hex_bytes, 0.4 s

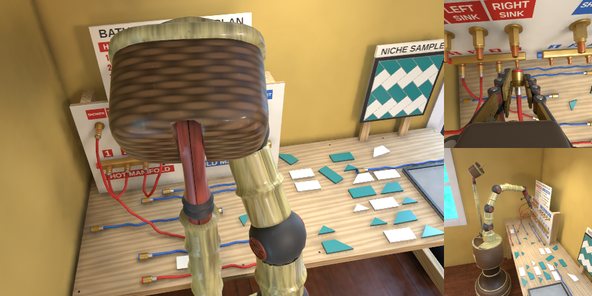R -239 718 985, -5 92 38, 99 0 14, 22. Base. Camera 1057, -2 62 78, 100 3 0

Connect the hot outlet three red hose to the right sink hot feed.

8207EB7F680680B7E4FF6800800800
